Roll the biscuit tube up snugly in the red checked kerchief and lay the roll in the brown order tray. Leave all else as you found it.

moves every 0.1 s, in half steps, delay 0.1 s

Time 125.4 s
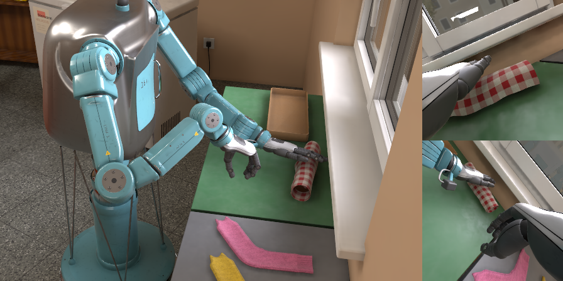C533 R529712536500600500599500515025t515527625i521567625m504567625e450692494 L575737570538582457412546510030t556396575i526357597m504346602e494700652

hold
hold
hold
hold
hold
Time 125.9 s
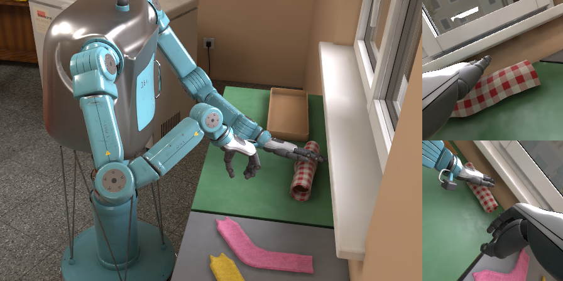C533 R529712536500600500599500515025t515527625i521567625m504567625e450692494 L575737570538582457412546510030t556396575i526357597m504346602e494700652

hold
L482496503
L462490506
L453480513504500502500
L453470517510500503500
L467466520520500507500
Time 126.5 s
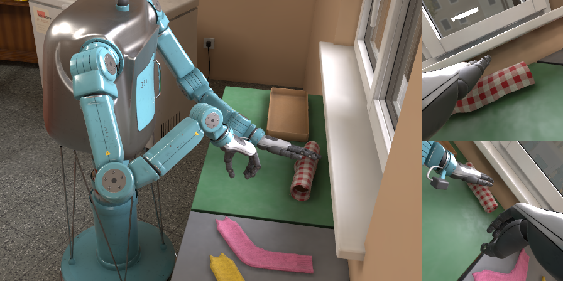C533 R529712536500600500599500515025t515527625i521567625m504567625e450692494 L569735571538582458412546510030t556396575i526357597m504346602e491703656

L479464519529502508500
L489460519533504510500e539472508
L491460521533504510500e540470502
L493462518531502510500e534472496
L493468514525502509500e528476492
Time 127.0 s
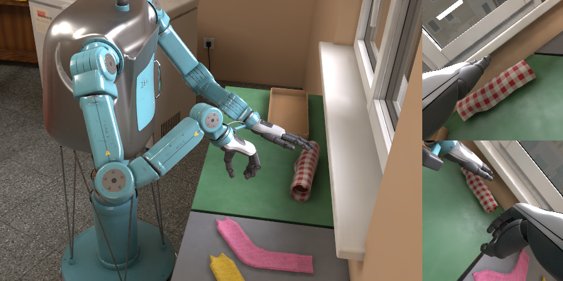C533 R529712536500600500599500515025t515527625i521567625m504567625e450692494 L563725577531592478409536522030t556396575i526357597m504346602e497699660

L497476510518502505500
L498486508512500503500
hold
L500496500
hold
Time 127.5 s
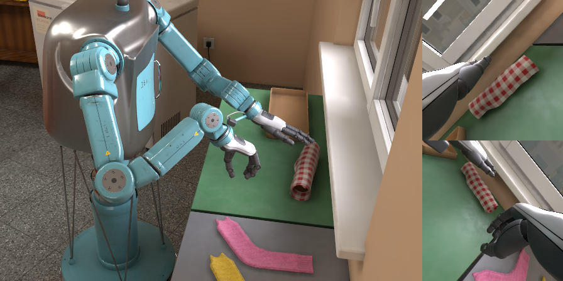C533 R529712536500600500599500515025t515527625i521567625m504567625e450692494 L562720580527596492408528527030t556396575i526357597m504346602e501695659

hold
hold
Lt503502501i500501502
Lt518519511i498509510m500507506
Lt521547529i497518517m500521516
Lt499575543i496527521m500535520
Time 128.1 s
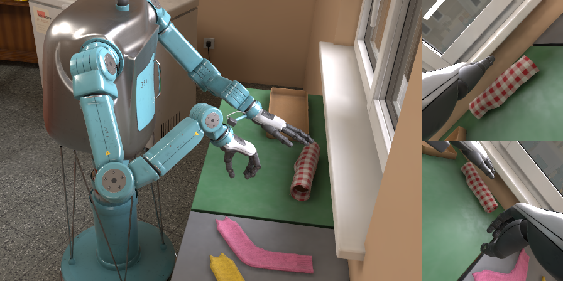C533 R529712536500600500599500515025t515527625i521567625m504567625e450692494 L562720580527596492408528527035t567407582i525362603m504351606e501695659

Lt457589539i497526517m500535515
Lt442570521i498520510
Lt459540504m500512502
Lt483519497
Lt491508498
